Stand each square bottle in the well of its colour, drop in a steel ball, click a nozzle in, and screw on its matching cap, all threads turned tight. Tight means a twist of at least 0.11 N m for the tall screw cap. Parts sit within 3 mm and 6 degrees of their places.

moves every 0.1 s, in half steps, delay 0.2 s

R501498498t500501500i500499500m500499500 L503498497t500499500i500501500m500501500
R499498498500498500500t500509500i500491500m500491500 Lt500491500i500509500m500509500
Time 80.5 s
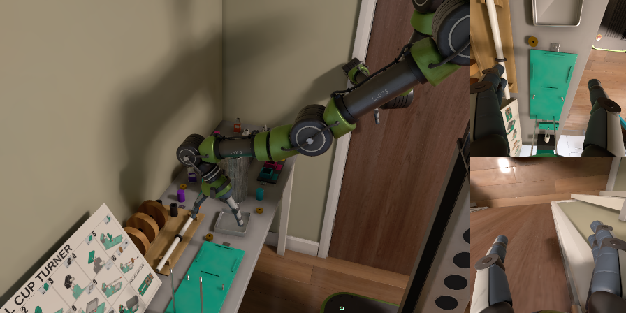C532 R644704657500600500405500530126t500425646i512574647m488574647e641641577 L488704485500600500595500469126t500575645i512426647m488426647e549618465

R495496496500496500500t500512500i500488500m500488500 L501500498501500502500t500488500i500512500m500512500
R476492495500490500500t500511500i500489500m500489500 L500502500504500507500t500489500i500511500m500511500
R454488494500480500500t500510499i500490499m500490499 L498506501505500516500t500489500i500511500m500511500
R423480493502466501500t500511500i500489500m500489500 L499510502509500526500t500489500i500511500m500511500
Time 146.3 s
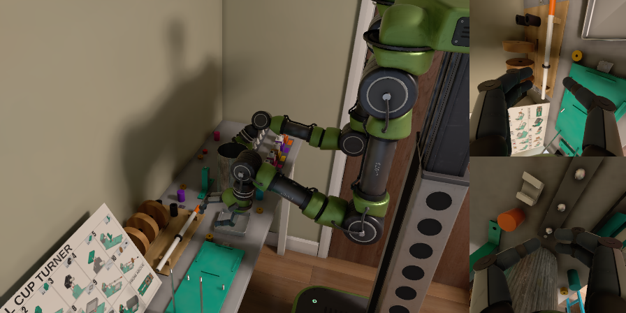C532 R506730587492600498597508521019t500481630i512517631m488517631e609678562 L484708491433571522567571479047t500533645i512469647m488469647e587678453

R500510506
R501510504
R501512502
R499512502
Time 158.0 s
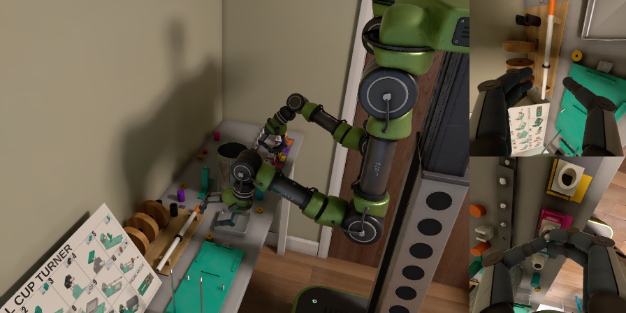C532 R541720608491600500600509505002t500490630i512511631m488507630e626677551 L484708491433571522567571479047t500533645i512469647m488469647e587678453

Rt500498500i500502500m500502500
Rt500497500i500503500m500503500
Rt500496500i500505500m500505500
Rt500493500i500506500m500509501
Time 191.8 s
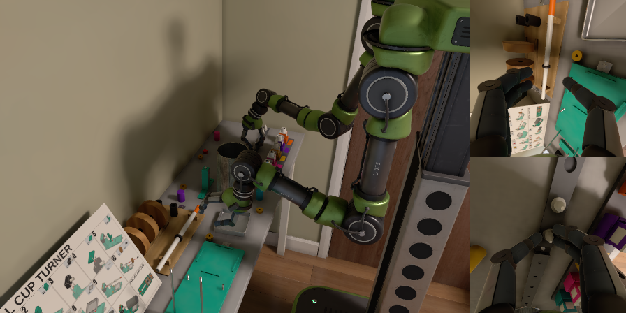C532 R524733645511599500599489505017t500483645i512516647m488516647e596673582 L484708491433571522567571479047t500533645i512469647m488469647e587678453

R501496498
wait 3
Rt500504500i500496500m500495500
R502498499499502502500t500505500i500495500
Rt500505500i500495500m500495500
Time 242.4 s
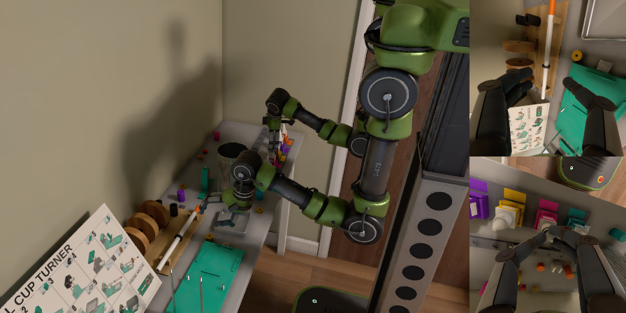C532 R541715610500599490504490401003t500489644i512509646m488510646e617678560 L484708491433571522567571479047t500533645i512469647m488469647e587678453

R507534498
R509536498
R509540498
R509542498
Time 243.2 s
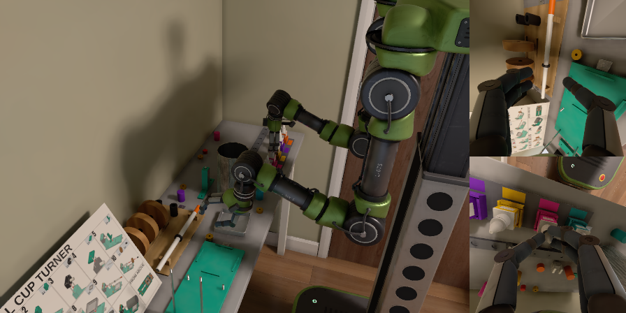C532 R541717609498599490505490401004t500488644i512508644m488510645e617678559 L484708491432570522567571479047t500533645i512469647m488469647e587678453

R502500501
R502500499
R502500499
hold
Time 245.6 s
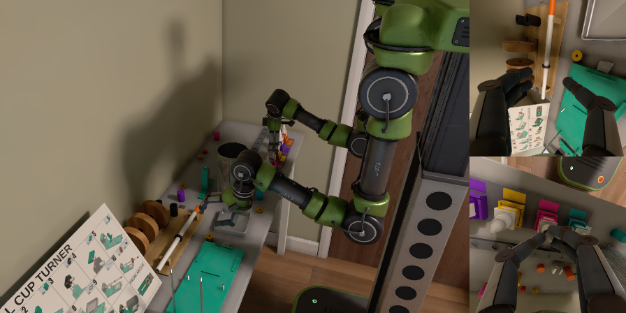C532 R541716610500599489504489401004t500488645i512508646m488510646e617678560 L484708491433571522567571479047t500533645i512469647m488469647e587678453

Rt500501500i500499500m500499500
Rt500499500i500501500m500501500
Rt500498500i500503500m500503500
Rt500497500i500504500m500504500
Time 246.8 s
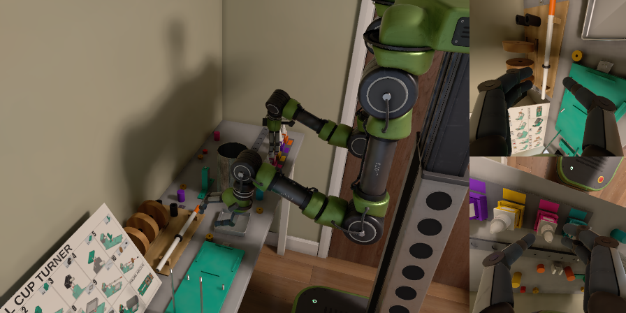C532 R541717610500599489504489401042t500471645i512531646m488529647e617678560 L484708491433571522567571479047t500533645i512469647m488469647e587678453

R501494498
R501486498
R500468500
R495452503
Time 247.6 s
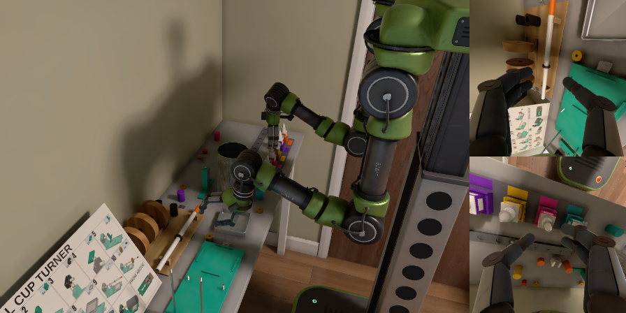C532 R539709611500599488505488401041t500471645i512528646m488529647e614678561 L484708491432571522567571479047t500533645i512469647m488469647e587678453

R371514574488488498500
R366524576488488498500
R370528576488488498500
R378530572490488499500
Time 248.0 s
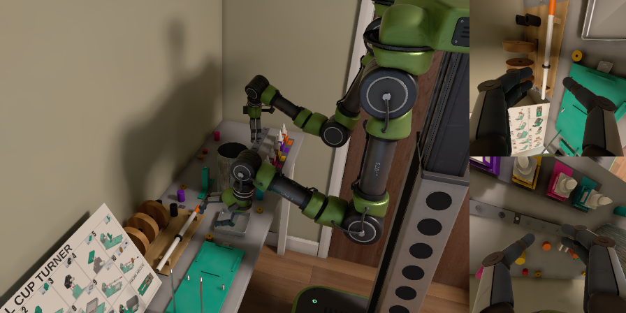C532 R517710624503598481512480403041t500471645i512528646m488529647e590673575 L483708491433571522567571479047t500533645i512469647m488469647e587678453

R393532564489488501500
R409536552491490502500
R436540537
R459542523497496503500
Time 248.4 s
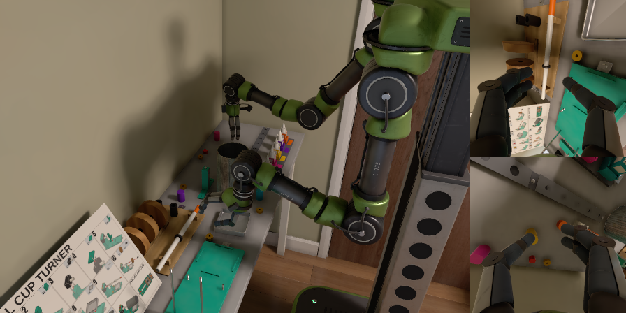C532 R497716635506596474519473406041t500471645i512528646m488529647e571661588 L484708491433571522567571479047t500533645i512469647m488469647e588678453

R480534511
R493522502
R500510500502500501500
hold
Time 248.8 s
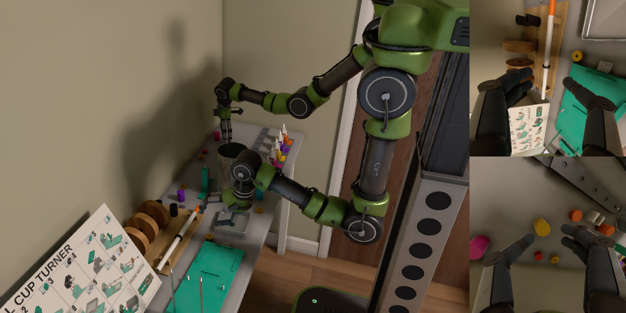C532 R492722638506596472521472406041t500471645i512528646m488529647e566656592 L484708491433571522567571479047t500533645i512469647m488469647e588678453

hold
hold
R501502498
R501508496
R501522496
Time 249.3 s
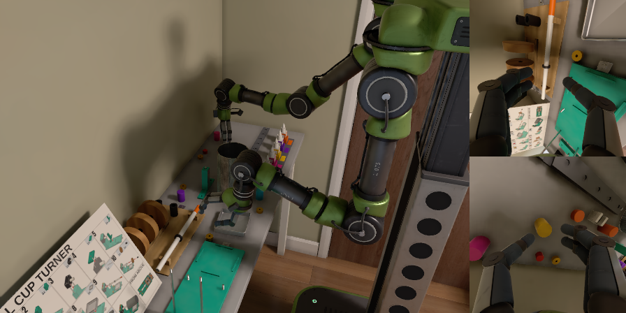C532 R492723638506596473521472406041t500471645i512528646m488529647e566656591 L484708491433571522567571479047t500533645i512469647m488469647e588678453

R501534496
R502540499
R502538499
R502528499
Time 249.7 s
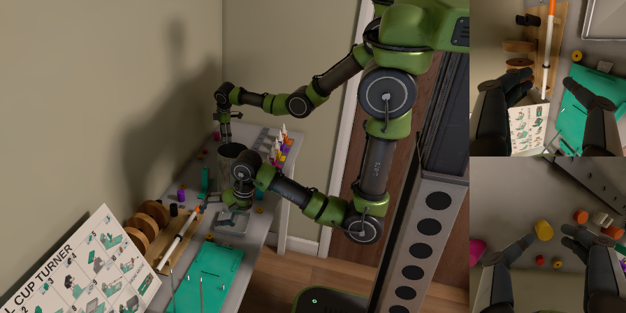C532 R492728638506596473521472406041t500471645i512528646m488529647e565655592 L484708491433571522567571479047t500533645i512469647m488469647e588678453

R501516498
R501508498
hold
hold
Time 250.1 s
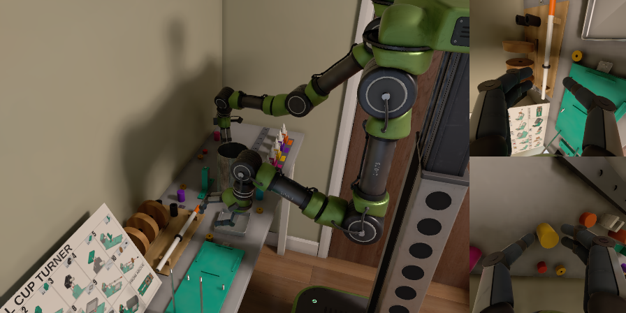C532 R491732638506596473521472406041t500471645i512528646m488529647e564655592 L484708491433571522567571479047t500533645i512469647m488469647e588678453

R502498499
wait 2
Rt500505500i500495500m500495500
R502496499502500501500
Rm500495500
Rt500505500i500496500m500495500
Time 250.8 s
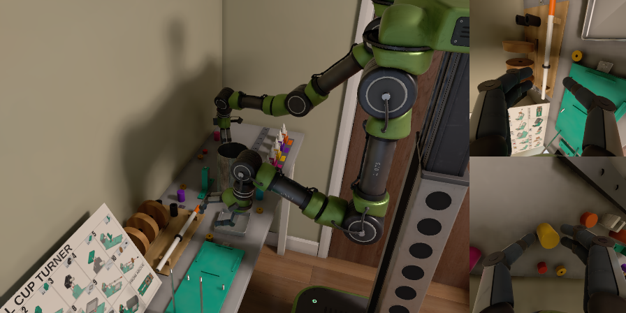C532 R492732638506596473521472406034t500474645i512525646m488526647e564655592 L484708491433571522567571479047t500533645i512469647m488469647e588678453

Rt500505500i500496500m500495500
Ri500496500m500495500
Rt500505500i500496500m500495500
Rt500499500i500496500m500499500
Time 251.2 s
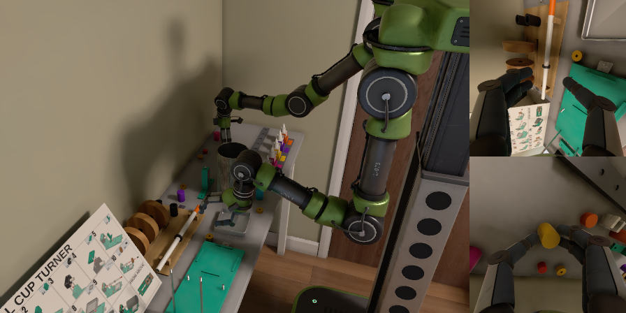C532 R492732638506596474521473406026t500479645i512521646m488521647e564655592 L484708491433571522567571479047t500533645i512469647m488469647e588678453

Rt500502499i500499499m500498499
R502498499t500507498i500496499m500495498
Rt500512496i500494498m500492497
Rt500512496i500492498m500491498
R502494499t500511496i500491497m500491497 L502496499
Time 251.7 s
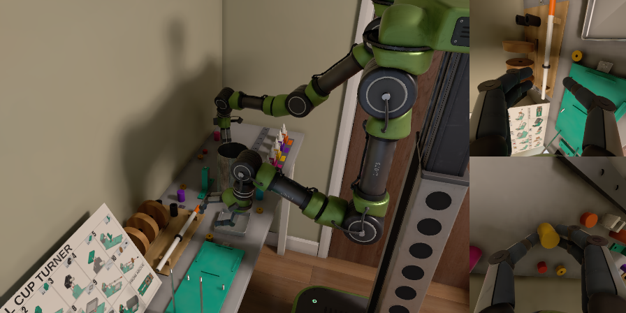C532 R492732638506596474521473406023t500480645i512520646m488519646e564655592 L484708491433571522567571479047t500533645i512469647m488469647e588678453

R502486499e498486501 L502488499e498488501
R502472499m500491497e497470503 L502474499e498474501
R502458499e497454503 L501458498e498458501
R502444499e498448501 L501446498e496450501
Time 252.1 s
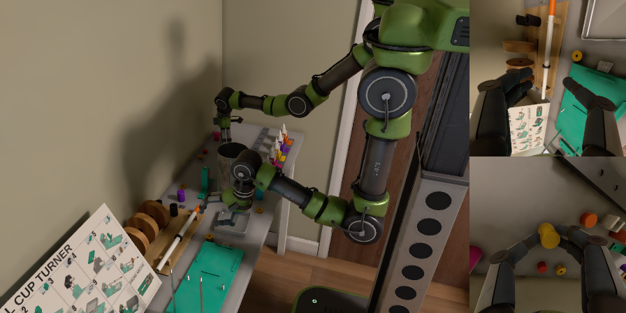C532 R492731638506596474521473406021t500481645i512519646m488519646e565654592 L484707491433571522567571479047t500533645i512469647m488469647e588676453

R502432499e500446500 L501434498e493448502
R502434499e499446502 L502436499e495448503
R501440498e498444501 L502440499e496448501
R501446498e497444503 L502446499e498448501
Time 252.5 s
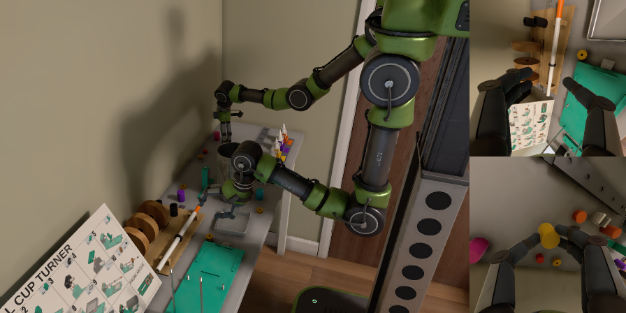C532 R492723638506596474521473406021t500481645i512519646m488519646e565647592 L484699491433571522567571479047t500533645i512469647m488469647e587670453

R501446498e497444503 L501446498e498448501
R502448499e497444503 L501450498e498448501
R502448499e497444503 L502450499e498448501
R502448499e498444501 L502450499e498448501
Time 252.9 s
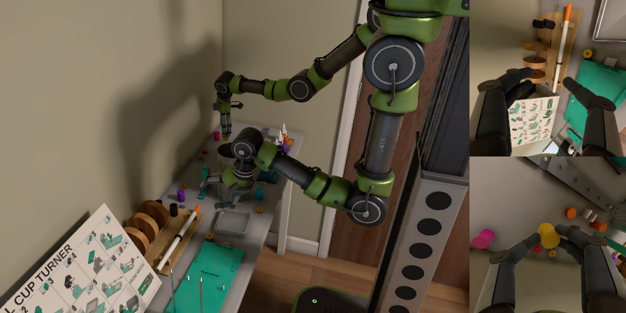C532 R492713638506596474521473406021t500481645i512519646m488519646e565638592 L484689491433571522567571479047t500533645i512469647m488469647e587661453

R502446499e498444501 L502446499e498448501
R502444499e498444501 L502446499e498448501
R502446499e498444501 L502446499e498448501
R502446499e497444503 L502448499e498448501
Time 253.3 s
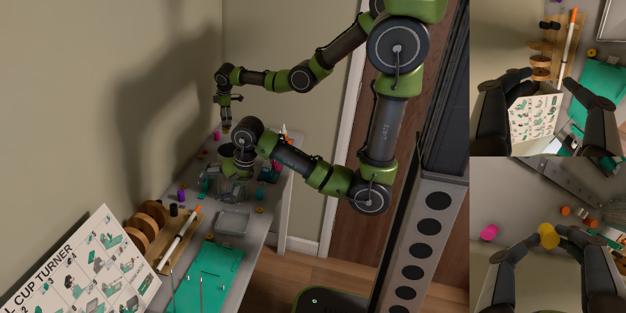C532 R492703638506596474521473406021t500481645i512519646m488519646e565627592 L484680491433571522567571479047t500533645i512469647m488469647e587650453

R501450498e495444503 L501450498e498448501
R501456498e494442505 L501458498e500448500
R501470498e494454505 L501472498e500460500
L502486499
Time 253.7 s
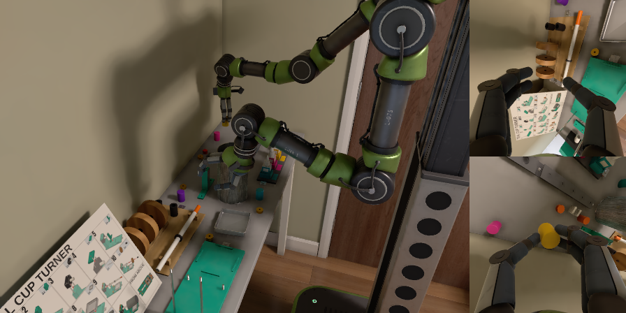C532 R492695638506596474521473406021t500481645i512519646m488519646e565621592 L484672491433571522567571479047t500533645i512469647m488469647e587643453

hold
R502496499
hold
hold
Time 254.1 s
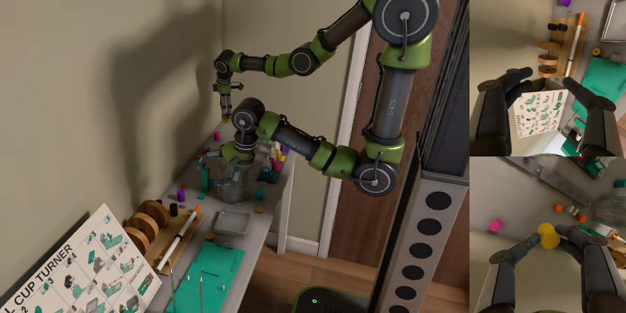C532 R492692638506596474521473406021t500481645i512519646m488519646e564615592 L484669491433571522567571479047t500533645i512469647m488469647e588638453

R507496498
R514498496500498500500
R531500493500494500500
R552504488500490500500
R585508482500484500500
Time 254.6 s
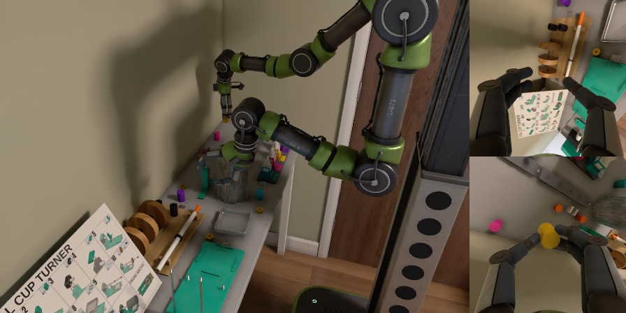C532 R493692638506596474521473406021t500481645i512519646m488519646e566617591 L484669491433571522567571479047t500533645i512469647m488469647e588638453

R614510476500480500500
R638514473502476501500
R649514472502474501500
R652516469502472501500
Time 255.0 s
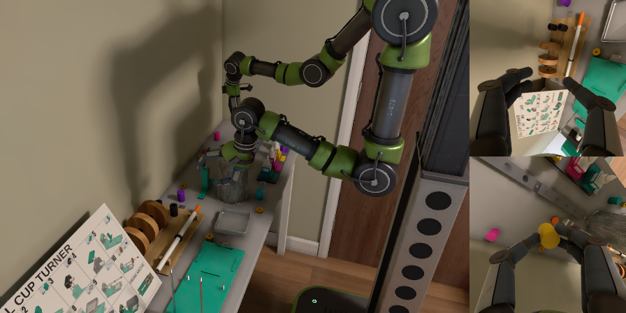C532 R507694635508596475530473408020t500481645i512519646m488518646e582628583 L484669491433571522567571479047t500533645i512469647m488469647e588638453

R649518470502472501500
R636524470502476501500
R618530475502480501500
R585536482502486501500
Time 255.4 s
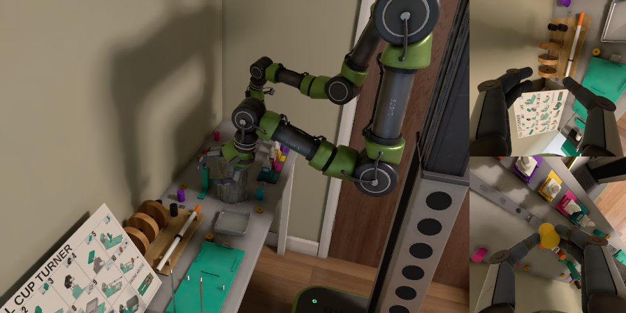C532 R533697630511597478545475414020t500481645i512519646m488518646e603637571 L484668491433571522567571479047t500533645i512469647m488469647e588638453

R554538487500490500500
R527532494
R511522497
hold
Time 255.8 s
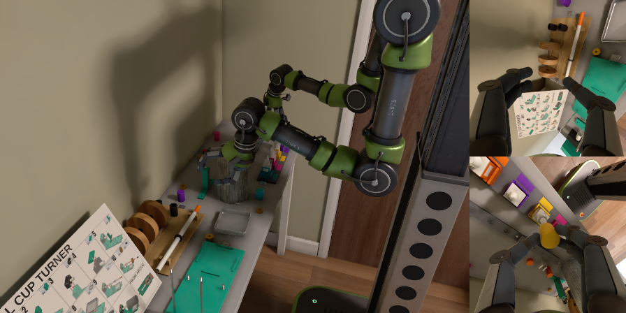C532 R546702628512597479551476418020t500481645i512519646m488518646e611638566 L484668491433571522567571479047t500533645i512469647m488469647e587638453

hold
R502500499
hold
hold
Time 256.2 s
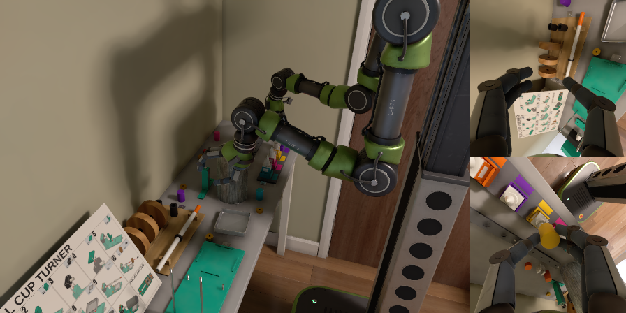C532 R547705627513597479552475418020t500481645i512519646m488518646e611638565 L484669491433571522567571479047t500533645i512469647m488469647e587638453

hold
R501502498504500501500
R498506499510500503500
R498514499511500503500
R499518498510500503500
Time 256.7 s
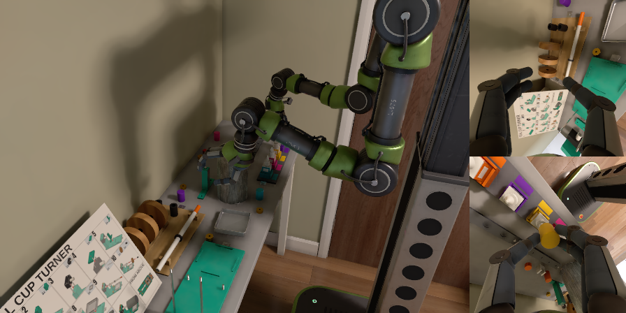C532 R547706627513597480552476418020t500481645i512519646m488518646e612638564 L484669491433571522567571479047t500533645i512469647m488469647e587638453

R501522498
R502522499504502501500
R502520499502510501500
R502514501502522501500
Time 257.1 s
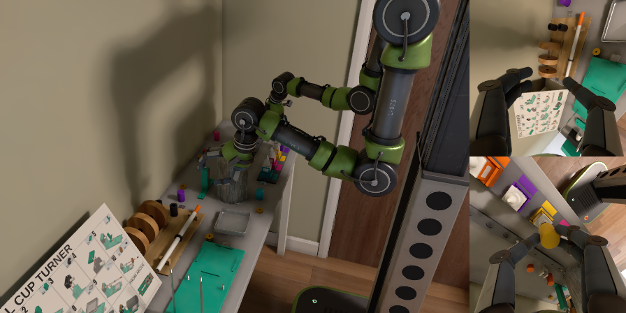C532 R547709627511598485552481417020t500481645i512519646m488518646e613638564 L484668491433571522567571479047t500533645i512469647m488469647e587638453

R502512501500540500500
R504508501500560500500
R506510500500580500500
R506510500500596500500
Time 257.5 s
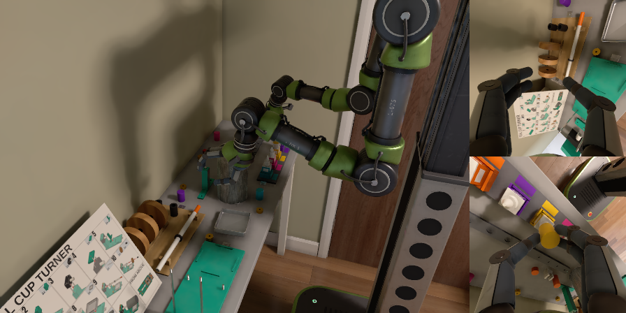C532 R547712628509598484539482410020t500481645i512519646m488518646e612638564 L484668491433571522567571479047t500533645i512469647m488469647e587638453

R506510500500614500500
R504510499500628500500
R506508500500638500500
R505504497501644498500
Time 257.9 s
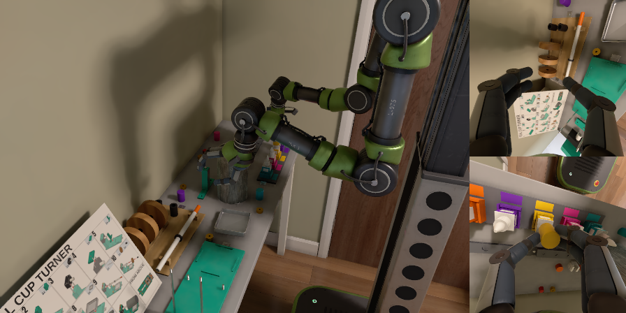C532 R547714627498598481483481403020t500482645i512519646m488518646e609638566 L484668491433571522567571479047t500533645i512469647m488469647e587638453

R505500497501646498500
R506500495501646498500
R504500495500644500500
R504500495498644499500
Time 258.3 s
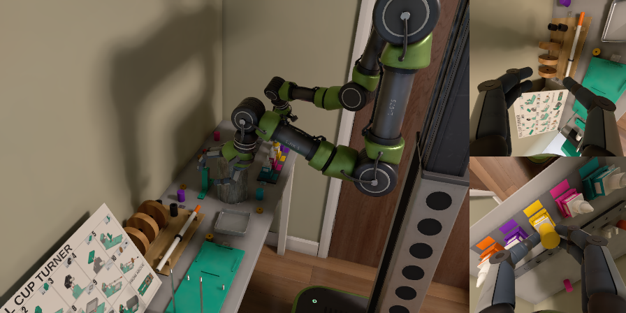C532 R548714627486598487423481440020t500482645i512519646m488518646e606637569 L484668491433571522567571479047t500533645i512469647m488469647e587638453

R502500494498644499500
R502500494498646499500
R500500494498646499500
R499500496498646499500
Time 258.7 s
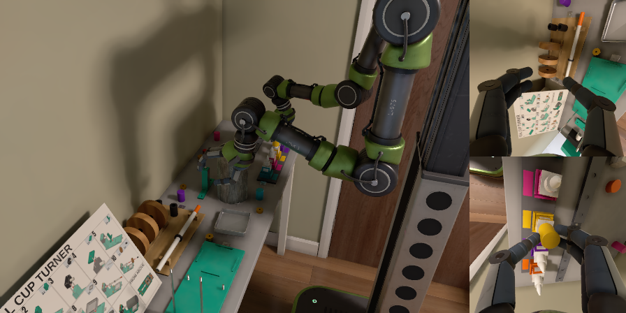C532 R548715627481598504406480529020t500482645i512519646m488518646e603636572 L484668491433571522567571479047t500533645i512469647m488469647e587638453

R499500496498644499500
R499500496498644499500
R497500497498646499500
R497500497499646502500
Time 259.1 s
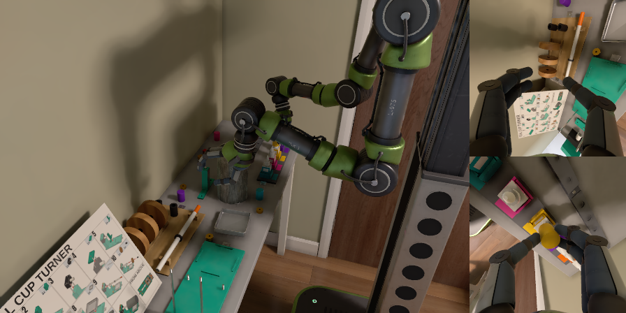C532 R547715626488598516451481585020t500482645i512519646m488518646e604637573 L484668491433571522567571479047t500533645i512469647m488469647e587638453

R496500499499646502500
R498500499499646502500
R498500499499646502500
R499500502499646502500
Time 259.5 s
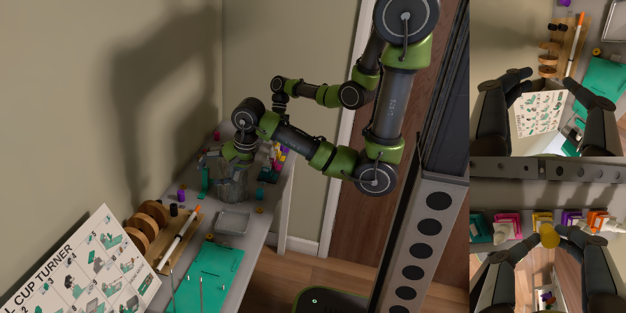C532 R547715626504598519532481593020t500482645i512519646m488518646e607637570 L484668491433571522567571479047t500533645i512469647m488469647e587638453

R499500502499646502500
R499500504499644502500
R499500502499642502500
R499500502501636502500
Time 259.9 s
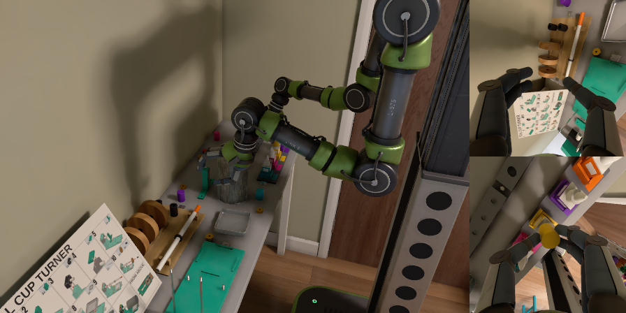C532 R546715627518598507594481527020t500482645i512519646m488518646e611638566 L484668491433571522567571479047t500533645i512469647m488469647e587638453

R499500502501608502500
R499500502501574502500
hold
R502498499500516500500
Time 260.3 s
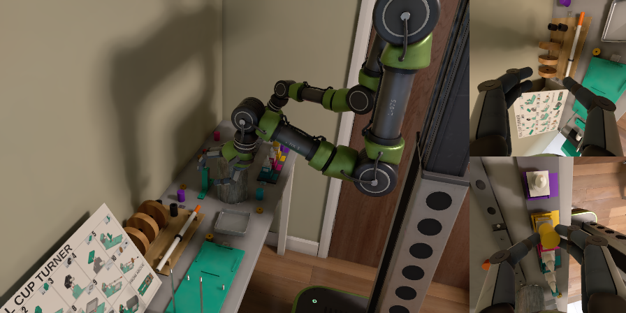C532 R546715627518598495590481462020t500482645i512519646m488518646e613638564 L484668491433571522567571479047t500533645i512469647m488469647e587638453

hold
hold
hold
Rt500508497i500493498m500493498
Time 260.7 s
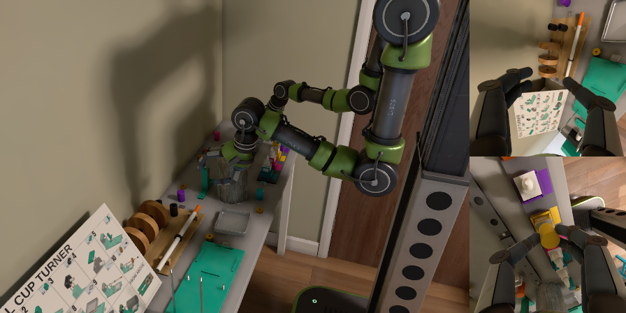C532 R546715627516598492583482447020t500482645i512519646m488518646e613638564 L484668491433571522567571479047t500533645i512469647m488469647e587638453

R501498498500496500500t500503499i500497499m500497499
R501498498500486500500t500499500i500501500m500501500
R501498498500470500500t500498500i500502500m500502500
R501498496500442500500t500497500i500503500m500503500
R502498494500414500500t500496500i500504500m500504500
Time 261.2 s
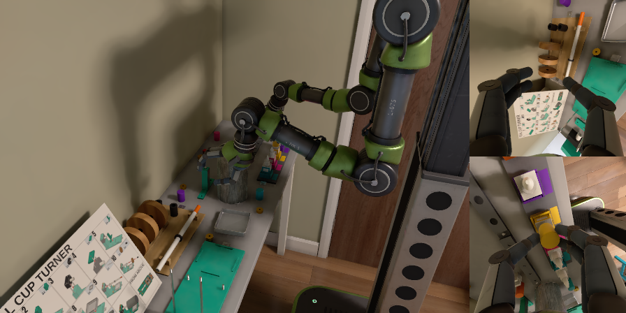C532 R546715627517598492584482449022t500480645i512519646m488519646e613638564 L484668491433571522567571479047t500533645i512469647m488469647e587638453

R502498494500386500500m500504500
R502498494499370502500i500502500
R502498494501360502500t500498500i500501500m500502500
R501498496501356502500i500501500
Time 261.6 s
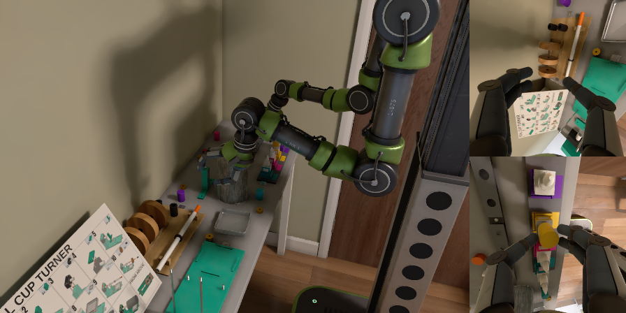C532 R547715627519598500598481490030t500476645i512523646m488523646e612638564 L484668491433571522567571479047t500533645i512469647m488469647e587638453

R503498497499354502500t500498500m500501500
R505498497499354502500
R505498497498354501500i500501500
R505498497498354499500
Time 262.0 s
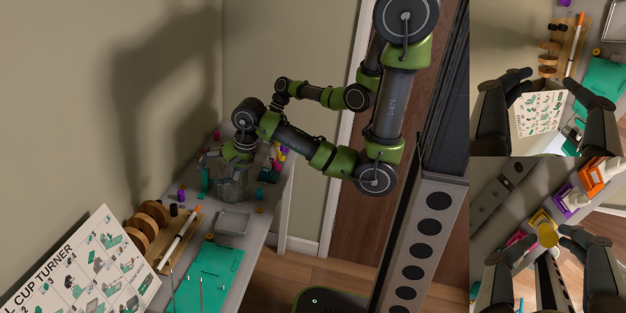C532 R547715626513598515573481565033t500474645i512524646m488525646e610638567 L484668491433571522567571479047t500533645i512469647m488469647e587638453

R505498497500354500500
R506498500500356500500
R506498500500356500500
R504498501499356498500
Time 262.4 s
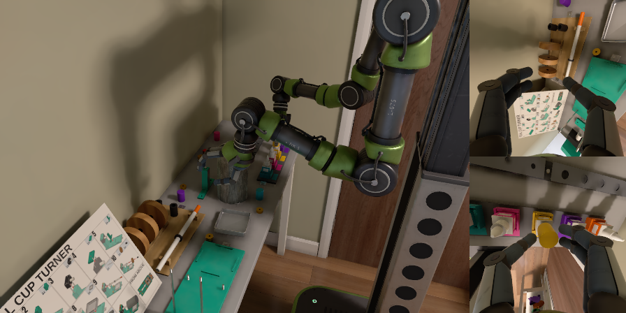C532 R547715626495598519488480597035t500474645i512525646m488525646e606637572 L484668491433571522567571479047t500533645i512469647m488469647e587638453

R504498501499354498500
R504498501501354498500
R503498503501354498500
R503498503501354498500
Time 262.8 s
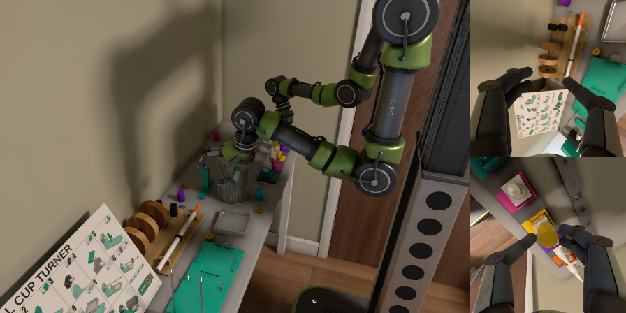C532 R548715627482598509419480555035t500474645i512525646m488525646e603636573 L484668491433571522567571479047t500533645i512469647m488469647e587638453

R501498502501354498500
R499500502501354498500
R499500502502356499500
R499498502502356501500
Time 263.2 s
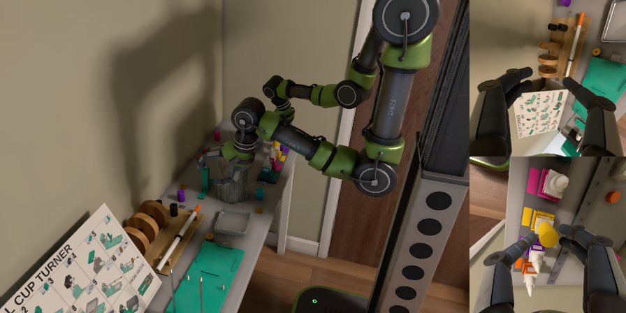C532 R547715627482598493405481474035t500474645i512525646m488525646e604637571 L484668491433571522567571479047t500533645i512469647m488469647e587638453

R498498499502354501500
R498498499502354501500
R498498499502354501500
R498498499502360501500
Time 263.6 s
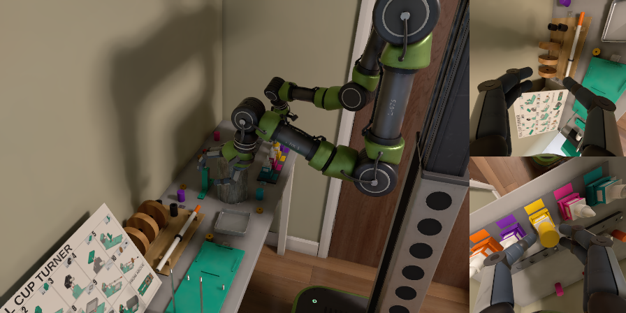C532 R547715627493598481458480412035t500474645i512525646m488525646e608638567 L484668491433571522567571479047t500533645i512469647m488469647e587638453

R498498499504382501500
R500498500504410501500
R500498500502446501500
hold
